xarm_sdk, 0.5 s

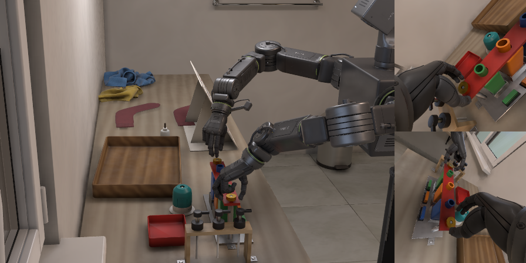R 506 -125 172, 0 0 -100, 50 87 0, 40, tips 13 13 105, 20 65 105, 5 65 105, -8 34 56, -18 33 51. L 508 126 142, 0 0 -100, -98 18 0, 40, tips 12 -13 104, 20 -66 105, 5 -66 105, -8 -34 56, -17 -33 50. Base. Camera 776 1469 835, -12 -93 -35, -99 12 2
right.set_servo_cartesian([506.4, -125.0, 172.1, -179.9, 0.0, 149.9])
right.set_gripper_position(419)
right.move_thumb(12.6, 13.1, 104.7)
right.move_index(20.1, 65.5, 105.5)
right.move_middle(5.5, 65.4, 105.5)
right.move_ring(-8.4, 33.6, 55.8)
right.move_little(-18.2, 33.1, 50.5)
left.set_servo_cartesian([508.3, 126.1, 141.8, -180.0, 0.1, -100.1])
left.set_gripper_position(427)
left.move_thumb(12.4, -12.9, 104.4)
left.move_index(20.0, -65.9, 105.2)
left.move_middle(5.5, -66.1, 105.1)
left.move_ring(-8.4, -33.7, 56.0)
left.move_little(-17.4, -32.6, 50.0)
base.move(0.0, 0.0, 0.0)

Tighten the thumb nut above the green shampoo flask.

right.set_servo_cartesian([506.4, -125.0, 142.2, -179.8, -0.1, 160.5])
right.set_gripper_position(404)
right.move_thumb(12.6, 14.1, 104.6)
right.move_index(20.2, 64.5, 105.5)
right.move_middle(5.5, 64.5, 105.5)
right.move_ring(-8.7, 33.6, 55.9)
right.move_little(-18.1, 33.1, 50.6)
left.set_servo_cartesian([508.4, 125.8, 142.3, -180.0, 0.1, -100.1])
left.set_gripper_position(70)
left.move_thumb(12.3, -18.7, 104.6)
left.move_index(20.1, -53.2, 105.4)
left.move_middle(5.5, -51.5, 105.2)
left.move_ring(-8.4, -33.7, 56.1)
left.move_little(-17.9, -32.6, 50.1)
base.move(0.1, -0.1, 0.0)
